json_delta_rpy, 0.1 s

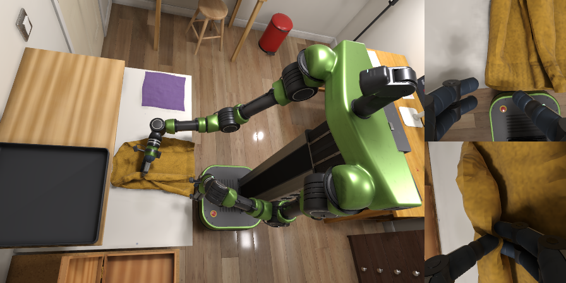R 648 23 834, 23 69 -69, 0 -71 -71, 0, tips 0 -5 141, 12 7 145, -12 9 145. L 404 105 869, 26 5 -96, -21 -97 -11, 38, tips 0 28 146, 12 -27 147, -12 -27 147. Base. Camera 629 365 2041, -24 -40 -89, -97 3 25

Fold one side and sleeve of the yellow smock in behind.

{"left": {"position": {"x": 6.0, "y": 2.1, "z": -2.8}, "rotation": {"roll": -1.2, "pitch": 2.2, "yaw": 2.3}}}
